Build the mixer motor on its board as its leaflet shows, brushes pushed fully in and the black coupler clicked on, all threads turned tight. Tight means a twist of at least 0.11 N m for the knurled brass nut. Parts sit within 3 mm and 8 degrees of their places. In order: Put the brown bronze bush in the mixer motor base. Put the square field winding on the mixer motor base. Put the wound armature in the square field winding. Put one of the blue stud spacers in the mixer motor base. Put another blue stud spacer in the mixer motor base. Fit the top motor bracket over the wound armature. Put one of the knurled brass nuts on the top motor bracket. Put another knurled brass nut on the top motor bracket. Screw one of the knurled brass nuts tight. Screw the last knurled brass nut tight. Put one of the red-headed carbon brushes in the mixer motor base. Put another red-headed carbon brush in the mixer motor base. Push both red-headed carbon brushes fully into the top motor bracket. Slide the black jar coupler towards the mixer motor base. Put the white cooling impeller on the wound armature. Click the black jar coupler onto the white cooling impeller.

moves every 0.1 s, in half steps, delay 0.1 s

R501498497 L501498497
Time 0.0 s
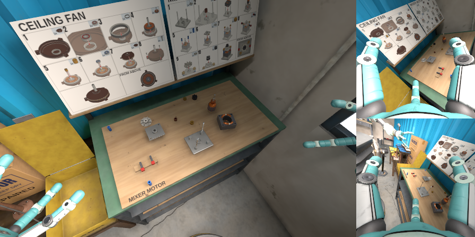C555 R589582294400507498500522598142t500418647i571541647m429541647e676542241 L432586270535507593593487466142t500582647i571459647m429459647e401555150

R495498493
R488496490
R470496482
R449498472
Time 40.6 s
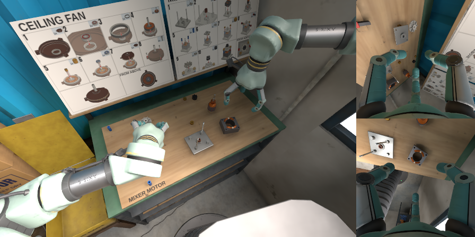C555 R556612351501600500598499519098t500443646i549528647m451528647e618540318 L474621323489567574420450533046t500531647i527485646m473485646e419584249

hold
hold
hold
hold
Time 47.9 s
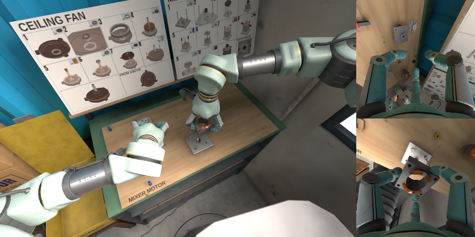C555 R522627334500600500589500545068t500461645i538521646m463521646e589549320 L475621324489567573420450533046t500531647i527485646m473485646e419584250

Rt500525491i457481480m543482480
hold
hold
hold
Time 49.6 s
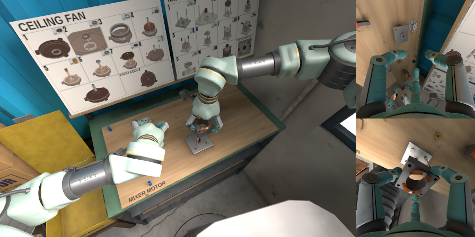C555 R522629334500600499589500545068t500461645i538522646m463521646e589550320 L475621324488567573420450533046t500531647i527485646m473485646e419584250

R501510497
R501508497502500499500
R503508497
R503506497t500523493i456483480
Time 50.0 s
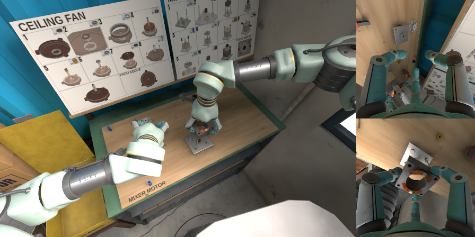C555 R521632334501600500589500546068t500461645i538522646m463521646e588553320 L475621324488567573420450533046t500531647i527485646m473485646e419584250

R503502497
hold
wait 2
R504500499
R504506499
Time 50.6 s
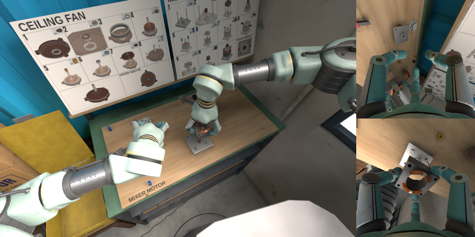C555 R521634334501600500589499546068t500461645i538522646m463521646e587554320 L475621324488567573420450533046t500531647i527485646m473485646e419584250

R504518499
R502528499
R504536499t500522493m545484479
R503540497
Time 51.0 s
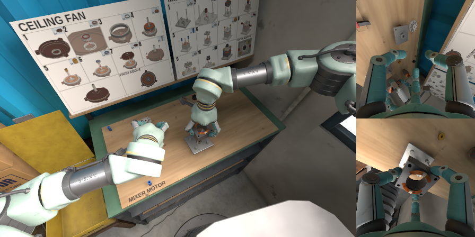C555 R521638334501600500589499546068t500461645i538522646m463521646e587556321 L475621324488567573420450533046t500531647i527485646m473485646e419584250

R503540497i456484480m544484480
R503540497
R504532499
R504526499
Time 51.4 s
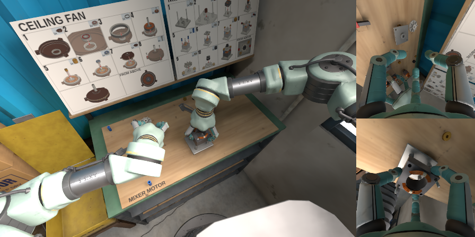C555 R521646334501600500589499546068t500461645i538522646m463521646e586562320 L475621324488567573420450533046t500531647i527485646m473485646e419584250

R504514499
R504506499t500521494
hold
R502496499
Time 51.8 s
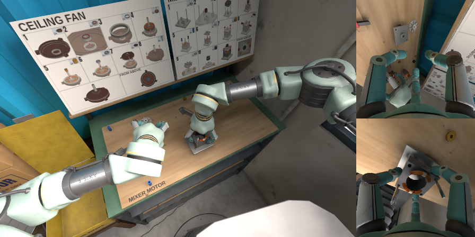C555 R521651334501600500589499546068t500461645i538522646m463521646e585565320 L475621324489567573420450533046t500531647i527485646m473485646e419584250

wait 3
Rt500520494i456485480m544485480
R503498497t500515496i467484488m534485487
Rt500505499i487496498m513496498
R503496497t500499500i500501500m499500500
Rt500498500i501502500m498501500
Rt500497500i502502500m498502500
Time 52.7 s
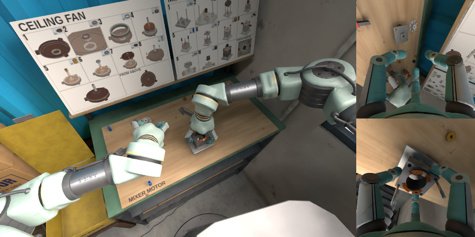C555 R521651334501600500589499546071t500459646i539522646m462522646e585565320 L475621324488567574420450533046t500531647i527485646m473485646e419584250

Rt500496500i503502500m498502500
Rt500489500i508505500m492506500
Ri506504500m492505500
Rt500493500i503502500m495503500
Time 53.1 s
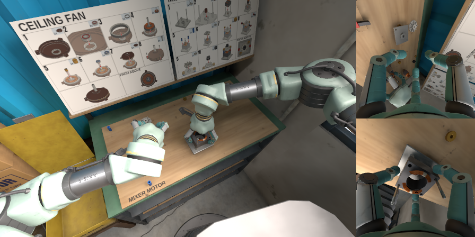C555 R521651334501600500589499546081t500453646i543525646m458525646e585565320 L475621324488567573420450533046t500531647i527485646m473485646e419584250

Rt500497501m499500500
hold
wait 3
R501494497
R501488497
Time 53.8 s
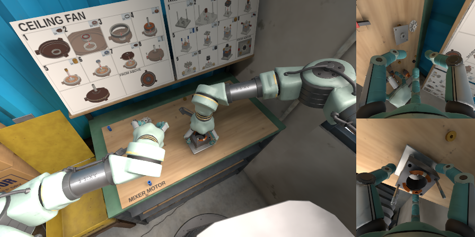C555 R521651334501600500589499546092t500446647i547527646m453527646e585565320 L475621324488567573420450533046t500531647i527485646m473485646e419584250

R501480497
R504474499
R504474499
R504480499
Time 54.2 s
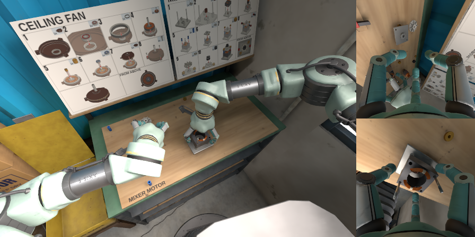C555 R521648334501600500589499546092t500446647i547527646m453527646e586563320 L475621324489567573420450533046t500531647i527485646m473485646e419584250

hold
hold
hold
R501480497
R501462497
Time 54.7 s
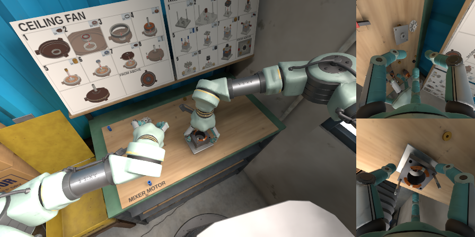C555 R521646334501600500589499546092t500446647i547527646m453527646e586562320 L475621324488567573420450533046t500531647i527485646m473485646e419584250

R502458499
R504468499
R503482497
hold
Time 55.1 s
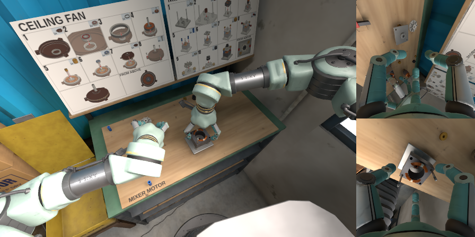C555 R521640334501600500589499546092t500446647i547527646m453527646e587558321 L475621324488567574420450533046t500531647i527485646m473485646e419584250

hold
R502498499
hold
R502496499
R502496506500506500500
R501492519502514499500
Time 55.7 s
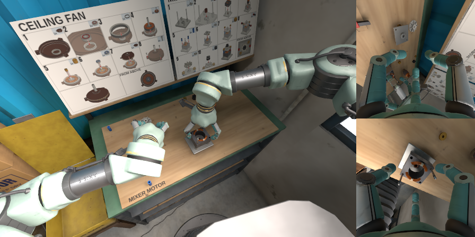C555 R521639334501600500589499546092t500446647i547527646m453527646e587557321 L475621324488567573420450533046t500531647i527485646m473485646e419584250

R501488536504526499500
R502484551504538500500
R503480563506550500500e489512498
R506476573506558500500
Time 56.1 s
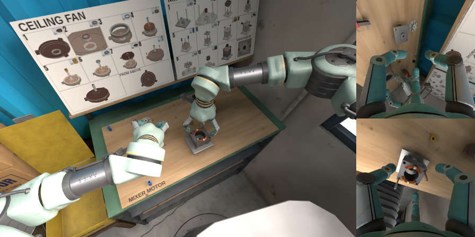C555 R521638340501600501595498532092t500446647i547527646m453527646e585557320 L475621324488567573420450533046t500531647i527485646m473485646e419584250

R513472579506566500500
R519470583507574502500
R526468584505580502500e479508495
R532466580505582502500e475510497
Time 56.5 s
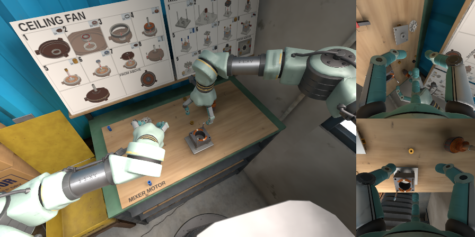C555 R523633355502600504600498491092t500446647i547527646m453527646e582558320 L475621324488567573420450533046t500531647i527485646m473485646e419584250

R538468573503584503500e474512495
R542468565501584504500e472510494 Le503502503
R545472558500582504500e471510492
R547474544499576503500e471508492
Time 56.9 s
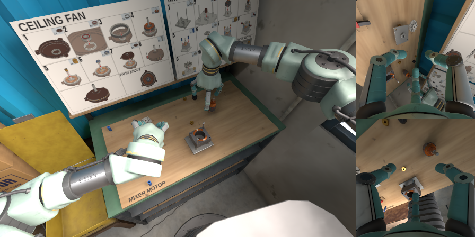C555 R529628370503600504580501440092t500446647i547527646m453527646e579559319 L475621324488567573420450533046t500531647i527485646m473485646e419585250

R545480534499570503500
R542482525497562503500
R537484518497552503500
R531488509497540503500
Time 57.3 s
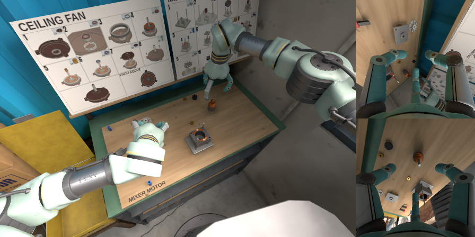C555 R537624378502600502544501410092t500446647i547527646m453527646e576560318 L475621324488567574420450533046t500531647i527485646m473485646e419585250

R523492504498530501500
R516494498500518500500
R508496493
hold
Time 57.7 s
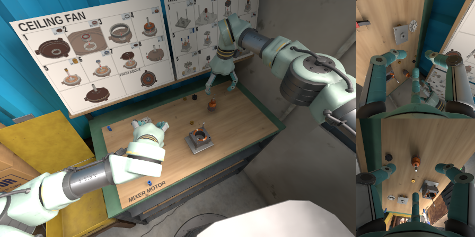C555 R541623381500600499523499403092t500446647i547527646m453527646e572560317 L475621324488567573420450533046t500531647i527485646m473485646e419585250

hold
hold
hold
R505500492t500501500i499499500m501499500
R505518490t500509500i492495500m508495500
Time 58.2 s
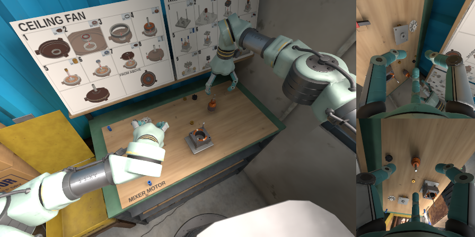C555 R541623381501600500523500403092t500446647i547527646m453527646e574560318 L475621324488567573420450533046t500531647i527485646m473485646e419585250

R504536488501500502500t500512500i489494500m511494500
R504540488t500512500i489494500m511494500
R505530490t500512500i490494500m510494500
R503516492t500512500i490494500m510494500
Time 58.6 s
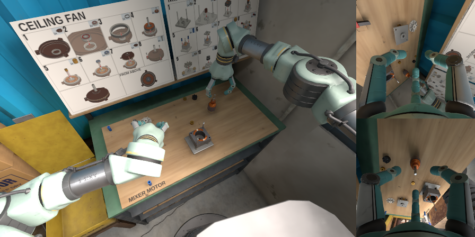C555 R541629380500600500523500403067t500459647i536521646m464521646e576563318 L475621324488567573420450533046t500531647i527485646m473485646e419585250

Rt500512500i490494500m510494500
Rt500506500i491495500m509495500
Rt500505500i496498500m504498500
Rt500501500
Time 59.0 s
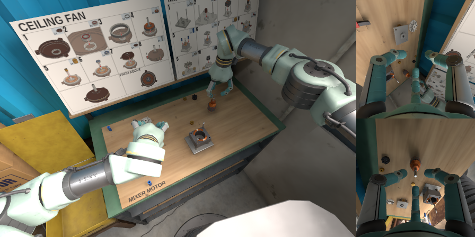C555 R541630380500600500523500403042t500471647i525514646m475514646e576564318 L475621324488567573420450533046t500531647i527485646m473485646e419585250

Rt500508497i492495497m508496497
Rt500501500i498499500m502499500
Rt500506498i493496498m507496498
R505496492t500499501i501501501m499501501
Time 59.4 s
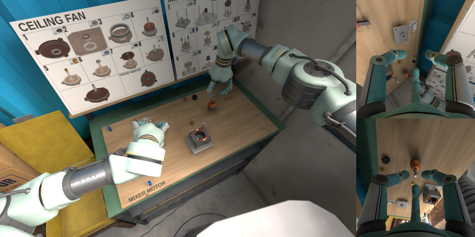C555 R541630380500600500523500403032t500476646i521512645m479512645e576564318 L475621324488567573420450533046t500531647i527485646m473485646e419585250

R506496487t500498501i502501501m498501501 L504496494 B502500500
R509496484 L507496489 B504501500
R512498481 L510498486 B507501500
R513500478 L511500483 B509502500
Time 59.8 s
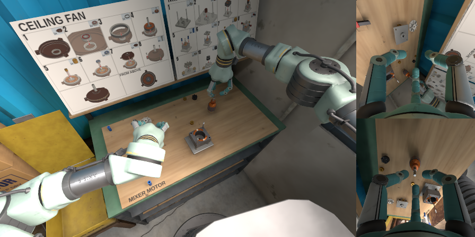C555 R541630380500600500523500403034t500475647i521513646m478513646e579564320 L475621324488567574420450533046t500531647i527485646m473485646e419585250

R513498478 L512498481 B510502500
R513498478 L512496481 B510502500
R509496479498500501500 L510496481 B508502500
R509496484 L508496486 B505501500
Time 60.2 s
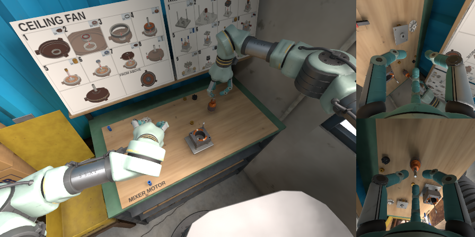C555 R541630380500600500523500403035t500474647i522513646m478513646e586562325 L475621325488567573420450533046t500531647i527485646m473485646e417585254

L505496490
hold
R504496494
hold
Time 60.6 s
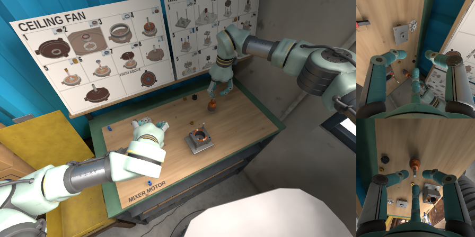C555 R541630380500600500523500403035t500474647i522513646m478513646e588562327 L475621324488567574420450533046t500531647i527485646m473485646e417586255

hold
hold
R501502497
R502508495
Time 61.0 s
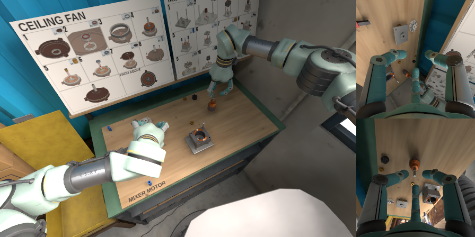C555 R541630380500600500523500403035t500474647i522513646m478513646e588562326 L475621324489567573420450533046t500531647i527485646m473485646e417586255

R500522496
R500534496
R499542498
R499544498
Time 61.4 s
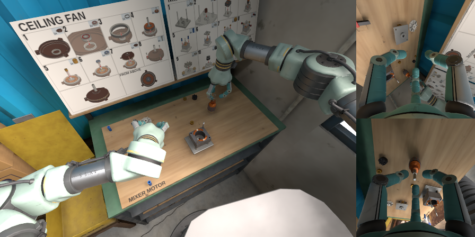C555 R541635380500600499523500403035t500474647i522513646m478513646e587565326 L475621324488567574420450533046t500531647i527485646m473485646e417586255

R501544497
R500540496502500499500
R502530495
R502518495
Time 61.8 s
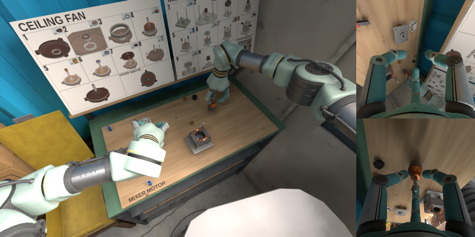C555 R540644380500600500523500403035t500474647i522513646m478513646e584570325 L475621324488567573420450533046t500531647i527485646m473485646e417586255

hold
R503500497
R503498497
hold
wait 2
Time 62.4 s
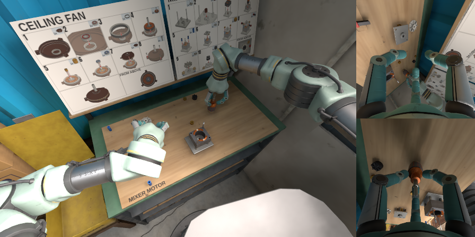C555 R540646380500600500523500403035t500474647i522513646m478513646e584572325 L475621324488567573420450533046t500531647i527485646m473485646e417586255

hold
R502496495
hold
R502496495
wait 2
Rt500508500i493496500m506496500
Rt500502499i498499499m502499499
Rt500508497i491495496m509495496
Rt500505500i496498500m503498500
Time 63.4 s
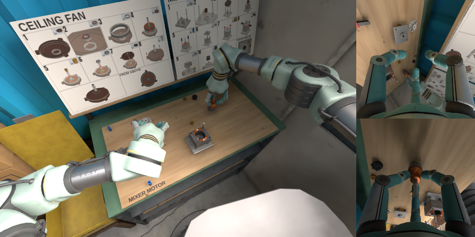C555 R540646380500600500523500403027t500479646i518511646m481511646e584572325 L475621324488567573420450533046t500531647i527485646m473485646e417586255

Rt500502501i499499502m501499502
Rt500496501i504502502m500500502
Rm503498500
Rt500505498i494496497m505497497
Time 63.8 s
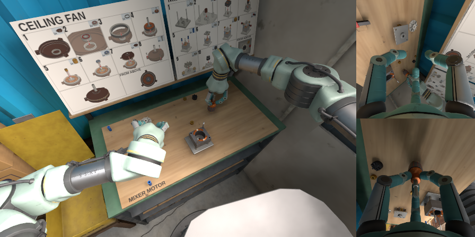C555 R540646380500600500523500403022t500481646i517510647m483509647e584572325 L475621324488567573420450533046t500531647i527485646m473485646e417586255

Rt500514495i485491492m512493493
Rt500504501i497498501m501500501
Rt500502499i496497498m505497498
Rt500508496i487492493m513492493
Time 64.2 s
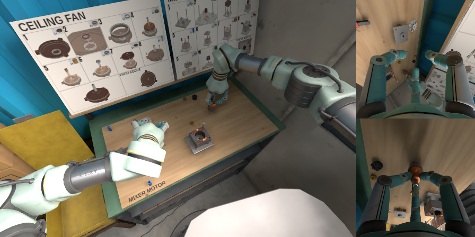C555 R540646380500600500523500403018t500483646i515509646m487508645e584572325 L475621324488567573420450533046t500531647i527485646m473485646e417586255

Rt500514492i480488487m520488487
Ri481489488m518490488
Rt500509495i488493493m512494493
Rm511494494
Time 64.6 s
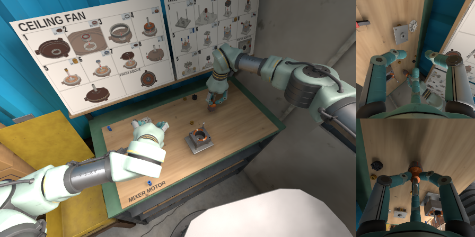C555 R540646380500600500523500403016t500483646i514509646m488507645e584572325 L475621324488567573420450533046t500531647i527485646m473485646e417586255

hold
hold
R502492495
R502486495
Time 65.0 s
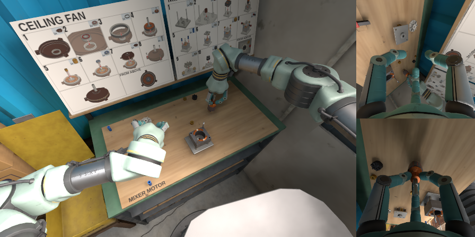C555 R540646380500600500523500403016t500482645i515508646m488507645e584572325 L475621324488567573420450533046t500531647i527485646m473485646e417586255

R502474495
R505464492t500511495i486491492m513492492
R512458476t500513494i484490490m515491491
R522452457t500514493i482489488m517490489
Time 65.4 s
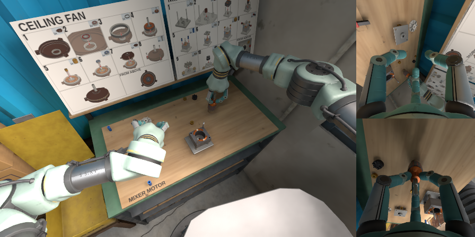C555 R540643379500600500523500403016t500482645i515508646m488507645e586570326 L475621324488567573420450533046t500531647i527485646m473485646e417586255

R527450436
R523450425
R509454417i482490489m517491489
R491454416
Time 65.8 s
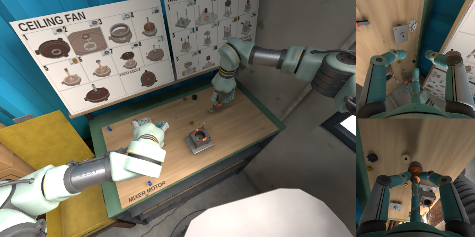C555 R544635370500600501523501403016t500482645i514508645m488506645e600563327 L475621324489567574420450533046t500531647i527485646m473485646e417586255

R469456413
R451456416
R438458415
R429458416
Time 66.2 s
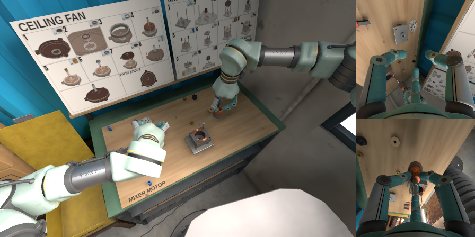C555 R540627354500600501523501403016t500482645i514508645m488506645e605558327 L475621324488567573420450533046t500531647i527485646m473485646e417586255

R429464416
R434472422
R449490438
R464510456
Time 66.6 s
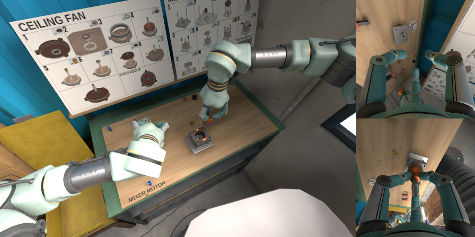C555 R527621339500600500523500403016t500482645i514508645m488506645e596555327 L475621324488567573420450533046t500531647i527485646m473485646e417586255

R481530473
R493538488
R500532496
R504520499
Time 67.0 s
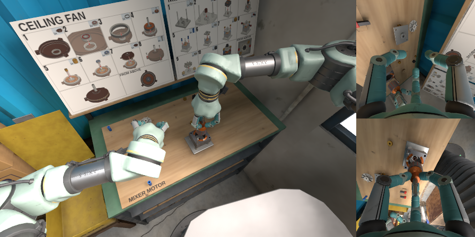C555 R521626333500600500523500403016t500482645i514508645m488506645e591559327 L475621324489567573420450533046t500531647i527485646m473485646e417586255

R503508497
hold
hold
hold
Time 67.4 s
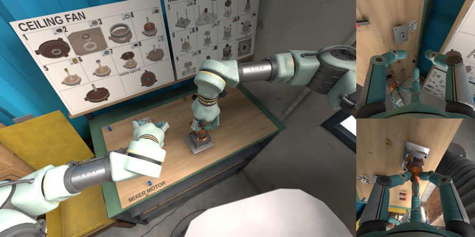C555 R521629333500600500523500403016t500482645i514508645m488506645e591561327 L475621324489567574420450533046t500531647i527485646m473485646e417586255

hold
hold
R503494501
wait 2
R502496499
hold
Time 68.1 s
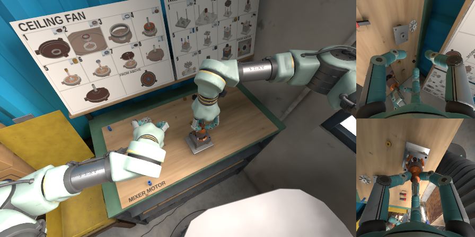C555 R521629333500600500523500403016t500482645i514508645m488506645e591561327 L475621324488567573420450533046t500531647i527485646m473485646e417586255

hold
R501502497
R502508499
R502514499
R503516501
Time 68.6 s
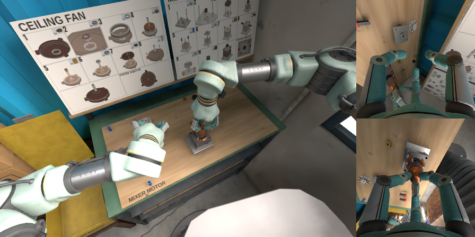C555 R521631334500600500523500403016t500482645i514508645m488506645e591562327 L475621324488567573420450533046t500531647i527485646m473485646e417586255

R502520499
R501524497
R501530497
R501534497
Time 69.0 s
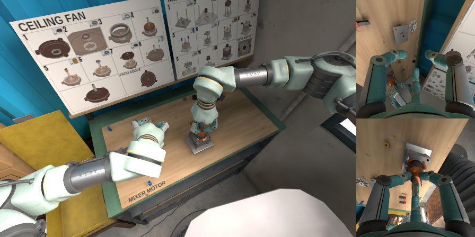C555 R521635334500600500523500403016t500482645i514508645m488506645e591564327 L475621324488567573420450533046t500531647i527485646m473485646e417586255

R503532497
R503524497
R502514499
R501506497
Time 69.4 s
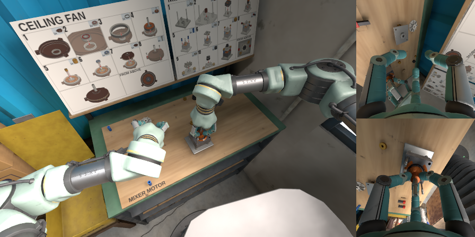C555 R521642334500600500523500403016t500482645i514508645m488506645e590569326 L475621324488567573420450533046t500531647i527485646m473485646e417586255

R501500497
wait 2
R504498499t500511495i487492493m512492493
Rt500504498i495497498m504497498
R504496499t500499500i501500500m499500500
Rt500498500i502501500m498501500
